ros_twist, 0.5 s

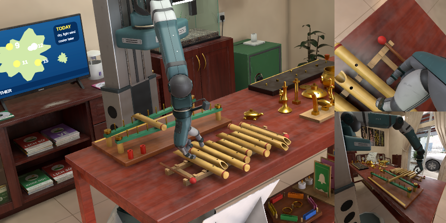R 550 -364 855, 15 58 -80, -20 -77 -60, 19, tips 15 23 124, 15 71 126, 6 43 74. Base. Camera 1426 -1499 1551, -61 70 -36, 77 63 -10

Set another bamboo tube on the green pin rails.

twist: {linear: {x: 0.000, y: -0.002, z: -0.071}, angular: {x: -0.01, y: -0.01, z: -0.02}}
gripper: {position: 0.019}
thumb: {thumb_x: 0.000, thumb_y: 0.000, thumb_z: 0.000}
index: {index_x: 0.000, index_y: 0.000, index_z: 0.000}
middle: {middle_x: 0.000, middle_y: 0.000, middle_z: 0.000}
cmd_vel: {linear: {x: 0.000, y: 0.000}, angular: {z: 0.000}}
